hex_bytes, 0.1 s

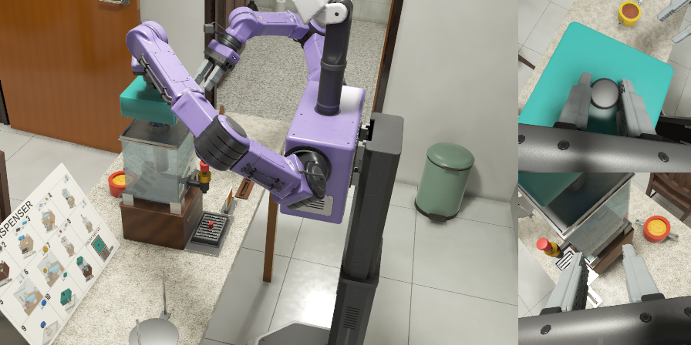R -123 789 1572, -53 71 -45, -65 0 76, 40. L -232 707 1414, -2 77 64, 100 0 4, 31. Base. Camera 1206, 3 57 82, 100 -5 0

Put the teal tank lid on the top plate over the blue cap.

80080080080080080092C7AA80186A800800800FD1800800800
